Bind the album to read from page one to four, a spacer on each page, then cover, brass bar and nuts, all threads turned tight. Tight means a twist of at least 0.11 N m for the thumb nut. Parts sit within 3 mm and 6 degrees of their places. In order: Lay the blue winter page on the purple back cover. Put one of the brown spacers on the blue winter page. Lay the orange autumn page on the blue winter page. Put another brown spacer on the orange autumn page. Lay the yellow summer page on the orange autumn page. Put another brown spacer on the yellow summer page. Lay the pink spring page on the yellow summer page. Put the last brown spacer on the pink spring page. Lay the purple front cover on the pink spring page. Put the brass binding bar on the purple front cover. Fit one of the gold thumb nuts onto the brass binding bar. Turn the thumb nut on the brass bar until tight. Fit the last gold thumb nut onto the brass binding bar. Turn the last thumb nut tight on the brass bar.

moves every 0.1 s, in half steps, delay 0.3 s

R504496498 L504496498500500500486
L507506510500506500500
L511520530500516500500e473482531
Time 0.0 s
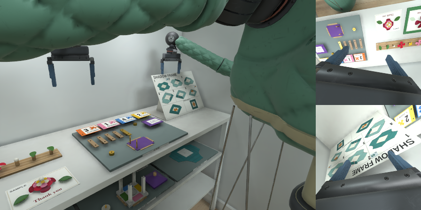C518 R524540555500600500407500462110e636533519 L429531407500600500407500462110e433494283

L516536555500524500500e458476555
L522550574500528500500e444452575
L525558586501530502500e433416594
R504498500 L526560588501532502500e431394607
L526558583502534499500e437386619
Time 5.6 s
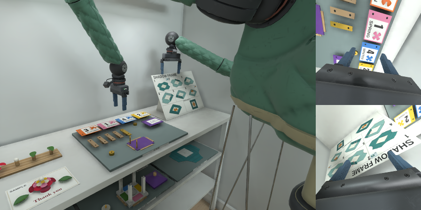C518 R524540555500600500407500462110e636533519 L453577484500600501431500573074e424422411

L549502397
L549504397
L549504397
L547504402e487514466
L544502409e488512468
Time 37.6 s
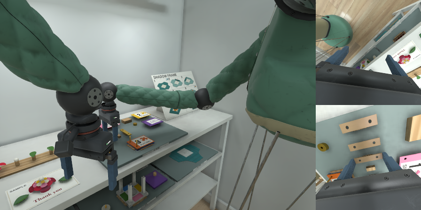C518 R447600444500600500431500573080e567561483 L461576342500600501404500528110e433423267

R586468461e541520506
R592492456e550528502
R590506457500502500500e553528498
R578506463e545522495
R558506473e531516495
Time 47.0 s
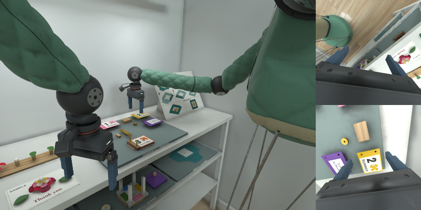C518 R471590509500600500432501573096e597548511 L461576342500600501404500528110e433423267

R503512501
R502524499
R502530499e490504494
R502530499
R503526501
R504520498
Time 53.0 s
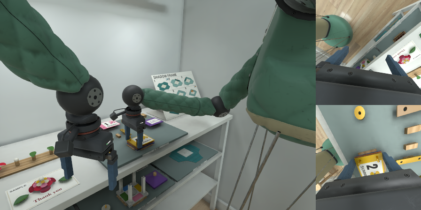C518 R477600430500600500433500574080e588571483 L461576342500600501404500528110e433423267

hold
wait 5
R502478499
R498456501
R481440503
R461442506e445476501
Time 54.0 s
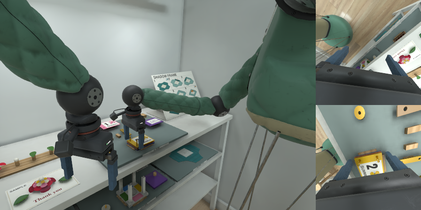C518 R477600430500600500433500574097e588571484 L461576342500600501404500528110e433423267

R434462511e428472496
R415486518500498500500e425472489
R406500518e421472481
R409504519e425470480
R419504516e432472481
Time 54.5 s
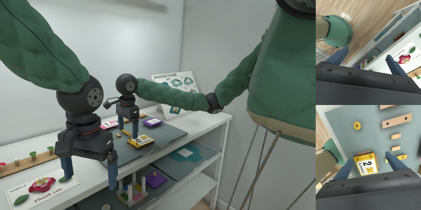C518 R468588431500600500433500574097e578566484 L461576342500600501404500528110e432423267

R428502514499498503500
R449500510
R470498506
R487498505
hold
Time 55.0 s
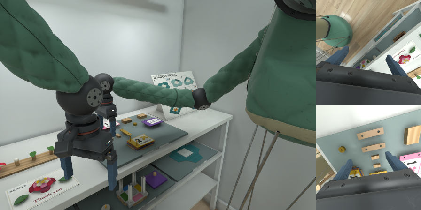C518 R445590436500600500432501573097e561560479 L461576342500600500404500528110e433423267

hold
hold
hold
R503512501
R503528501
R503536501
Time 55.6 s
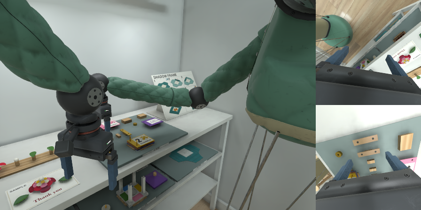C518 R440590437500600500432500573097e558558478 L461576342500600501404500528110e433423267

R502534499
R503528501
R503520501e491496496
Re490494498
R503500501
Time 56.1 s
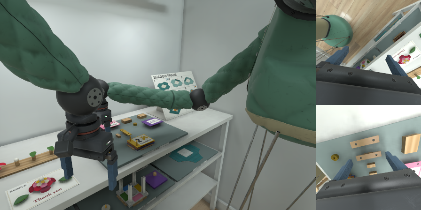C518 R440597437500600499432500573097e559560477 L461576342500600501404500528110e433423267

hold
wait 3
R502496499
hold
hold
hold
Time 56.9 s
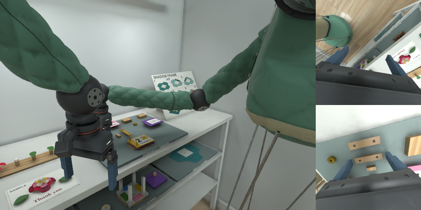C518 R440600437500600500432500573097e560561477 L461576342500600501404500528110e433423267

R503496501500500500477
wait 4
R504498498500500500493
R504484498500500500504
R506460499
R527444495
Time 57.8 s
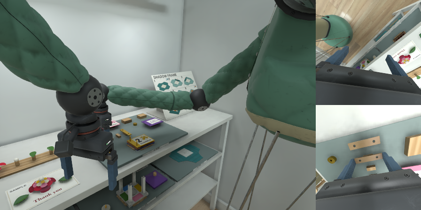C518 R440600437500600500432500573080e560561477 L461576342500600501404500528110e433423267

R563446488
R595460484e550516524
R609484481e564522524
R611500480e568526515
R604506479e567526509
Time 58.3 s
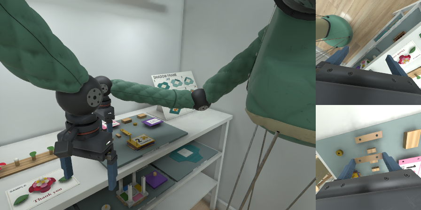C518 R446591435500600500432500573080e563561479 L461576342500600501404500528110e433423267

R584506485e553520507
R559506488e536514504
R537504493e517506503
Re502500499
R506498499
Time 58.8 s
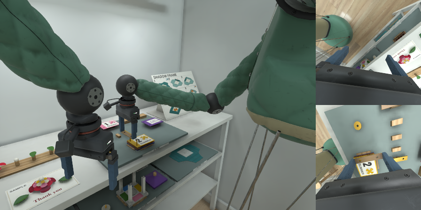C518 R474590430499600500432500573080e584568485 L462576342500600501404500528110e433423267

hold
hold
R503498501
R504500503500502500500
R504504503
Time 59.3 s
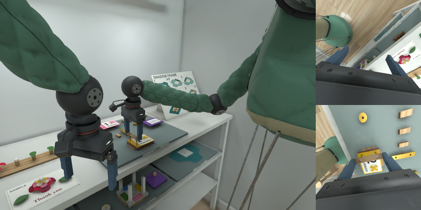C518 R476591429500600500432500573080e585569485 L461576342500600501404500528110e432423268

R503508501
R502510499
R502510499
R504508500
R504508500
R503508501
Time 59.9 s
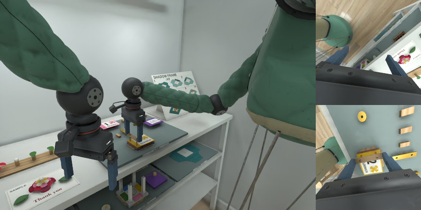C518 R476593430500600500432500574080e586569484 L461576342500600501404500528110e432423267

R503510501
R503510501
R503508501
R502508499
R502508499
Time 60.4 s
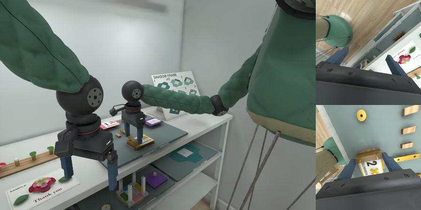C518 R477596430500600500432500574080e587570484 L461576342500600501404500528110e432423267

R503508501
hold
hold
hold
R503498501501500502517
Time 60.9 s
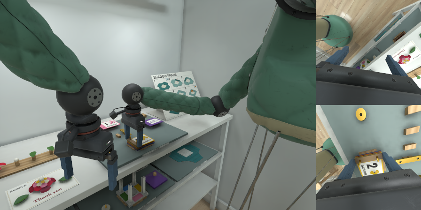C518 R476599429500600500432500574080e588571483 L461576342500600501404500528110e432423267

hold
hold
hold
hold
hold
R502472499e480490505
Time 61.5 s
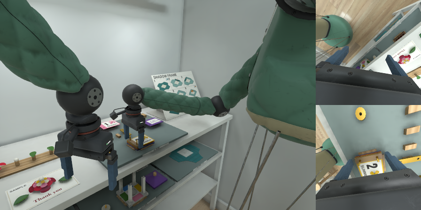C518 R477599430499600500432500574097e588571483 L461576342500600501404500528110e432423268

R497446504
R472438525500500500500
R446452549
R426472566e440462514
R417492575e440460514
R414502579e440460510
